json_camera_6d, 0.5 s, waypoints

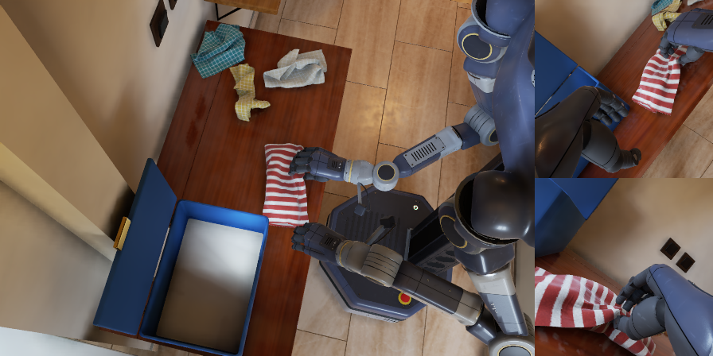R 79 -13 1286, -68 12 72, -70 -41 -59, 12, tips 15 32 125, 21 61 125, 4 56 125, -13 57 122, -28 59 109. L 118 159 1151, -13 30 94, 80 59 -7, 52, tips 15 -13 124, 21 -80 126, 4 -80 125, -12 -81 121, -28 -83 110. Base. Camera 1233, 2 -37 -93
{"right": {"position": [0.079, -0.013, 1.286], "rotation": [-0.228, 0.904, -0.363, -0.695, -0.412, -0.589], "gripper": 0.012, "thumb": [0.015, 0.032, 0.125], "index": [0.021, 0.061, 0.125], "middle": [0.004, 0.056, 0.125], "ring": [-0.013, 0.057, 0.122], "little": [-0.028, 0.059, 0.109]}, "left": {"position": [0.118, 0.159, 1.151], "rotation": [0.578, -0.751, 0.320, 0.805, 0.589, -0.072], "gripper": 0.052, "thumb": [0.015, -0.013, 0.124], "index": [0.021, -0.080, 0.126], "middle": [0.004, -0.080, 0.125], "ring": [-0.012, -0.081, 0.121], "little": [-0.028, -0.083, 0.110]}, "base": [0.000, 0.000, 0.000]}

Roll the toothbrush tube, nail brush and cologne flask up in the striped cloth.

{"right": {"position": [0.080, -0.012, 1.288], "rotation": [-0.229, 0.902, -0.365, -0.731, -0.407, -0.547], "gripper": 0.000, "thumb": [0.015, 0.042, 0.125], "index": [0.021, 0.052, 0.125], "middle": [0.004, 0.047, 0.126], "ring": [-0.013, 0.048, 0.122], "little": [-0.028, 0.049, 0.109]}, "left": {"position": [0.118, 0.159, 1.151], "rotation": [0.578, -0.751, 0.319, 0.805, 0.589, -0.072], "gripper": 0.052, "thumb": [0.015, -0.014, 0.124], "index": [0.021, -0.080, 0.126], "middle": [0.004, -0.080, 0.126], "ring": [-0.013, -0.081, 0.121], "little": [-0.028, -0.084, 0.109]}, "base": [0.000, 0.000, 0.000]}
